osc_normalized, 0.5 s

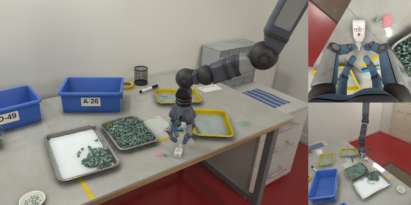R 253 220 796, 0 0 -100, 100 -7 0, 35, tips 0 -25 147, 25 0 147, 0 25 146, -25 0 146. Base. Camera -489 855 1427, 74 -50 -44, -55 -83 2

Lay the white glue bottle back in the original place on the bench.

[-0.044, -0.038, 0.330, 0.134, -0.171, -0.011, 0.54, 0.000, 0.000, 0.000, 0.000, 0.000, 0.000, 0.000, 0.000, 0.000, 0.000, 0.000, 0.000, 0.000, 0.000, 0.000]
